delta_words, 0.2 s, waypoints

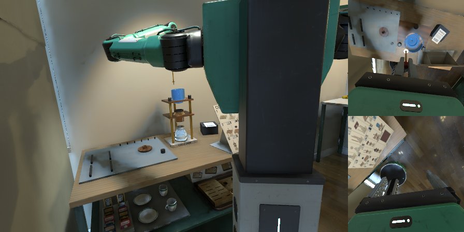R 691 -11 961, 0 100 0, 99 0 -16, 110. L -7 -54 1151, 0 100 0, 93 0 38, 11. Base. Camera 461, -2 22 98, 100 7 0

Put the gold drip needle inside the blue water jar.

R away 1 L right 16 down 15 away 24 tipaway 0 close 10 B500500500
